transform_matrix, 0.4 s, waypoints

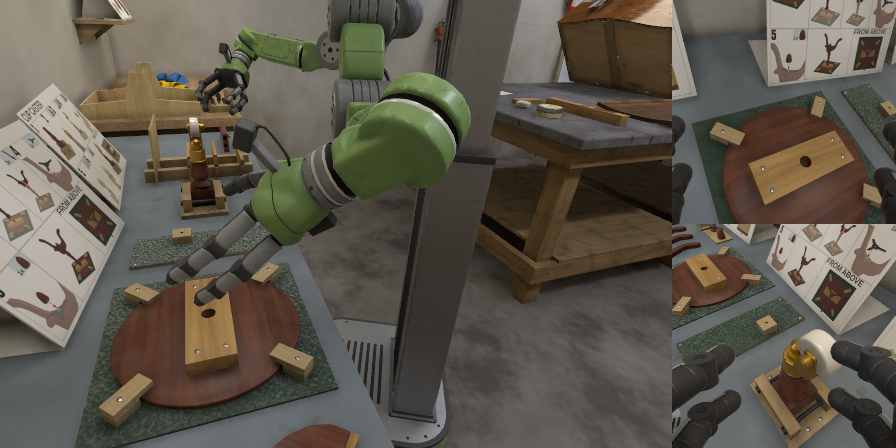R 486 -143 263, 11 84 -53, 99 -12 1, 63, tips 18 -40 147, 18 39 147, -18 39 147, -18 -39 147. L 208 493 252, 80 -13 -58, -1 -98 21, 126, tips 18 74 147, 18 -74 147, -18 -74 147, -18 74 147. Base. Camera 27 859 484, 11 -87 -48, -99 -15 4
right matrix: 0.059 0.993 0.105 0.486 0.531 -0.120 0.839 -0.143 0.845 0.007 -0.534 0.263; gripper: 0.063; thumb: 0.018 -0.040 0.147; index: 0.018 0.039 0.147; middle: -0.018 0.039 0.147; ring: -0.018 -0.039 0.147
left matrix: 0.597 -0.006 0.802 0.208 0.168 -0.977 -0.132 0.493 0.785 0.214 -0.582 0.252; gripper: 0.126; thumb: 0.018 0.074 0.147; index: 0.018 -0.074 0.147; middle: -0.018 -0.074 0.147; ring: -0.018 0.074 0.147
base: 0.000 0.000 0.000

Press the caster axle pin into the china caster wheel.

right matrix: 0.066 0.991 0.116 0.483 0.521 -0.133 0.843 -0.146 0.851 0.005 -0.525 0.262
left matrix: 0.596 -0.006 0.803 0.208 0.169 -0.977 -0.132 0.493 0.785 0.214 -0.581 0.252
